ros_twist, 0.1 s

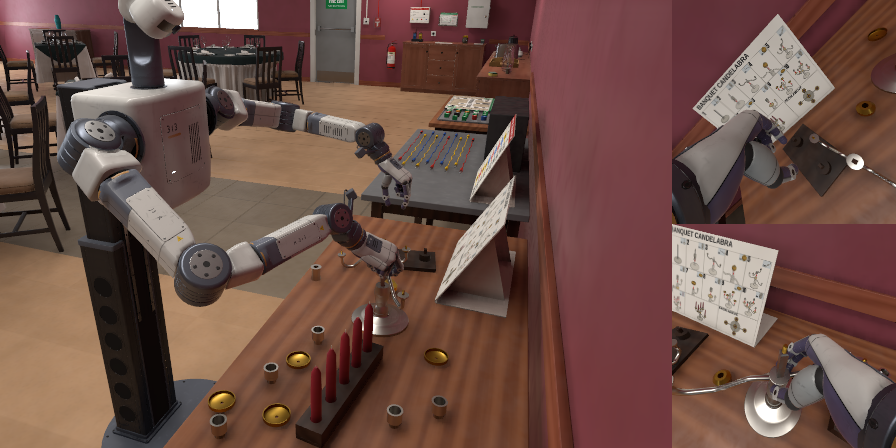R 599 103 156, -4 47 -88, 100 6 -1, 26, tips 16 26 124, 24 67 126, 7 66 125, -10 42 56, -22 42 51. L 552 454 197, 0 0 -100, -98 18 0, 22, tips 15 -21 125, 15 -72 125, 7 -44 74, -10 -40 66, -21 -39 60. Base. Camera 842 -1004 769, -29 87 -40, 95 32 2

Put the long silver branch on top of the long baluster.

right_twist: {linear: {x: -0.003, y: 0.001, z: -0.082}, angular: {x: 0.03, y: 0.00, z: 0.00}}
right_gripper: {position: 0.011}
right_thumb: {thumb_x: 0.000, thumb_y: 0.000, thumb_z: 0.000}
right_index: {index_x: 0.000, index_y: 0.000, index_z: 0.000}
right_middle: {middle_x: 0.000, middle_y: 0.000, middle_z: 0.000}
right_ring: {ring_x: 0.000, ring_y: 0.000, ring_z: 0.000}
right_little: {little_x: 0.000, little_y: 0.000, little_z: 0.000}
left_twist: {linear: {x: 0.000, y: 0.000, z: 0.000}, angular: {x: 0.00, y: 0.00, z: 0.00}}
left_gripper: {position: 0.021}
left_thumb: {thumb_x: 0.000, thumb_y: 0.000, thumb_z: 0.000}
left_index: {index_x: 0.000, index_y: 0.000, index_z: 0.000}
left_middle: {middle_x: 0.000, middle_y: 0.000, middle_z: 0.000}
left_ring: {ring_x: 0.000, ring_y: 0.000, ring_z: 0.000}
left_little: {little_x: 0.000, little_y: 0.000, little_z: 0.000}
cmd_vel: {linear: {x: 0.000, y: 0.000}, angular: {z: 0.00}}
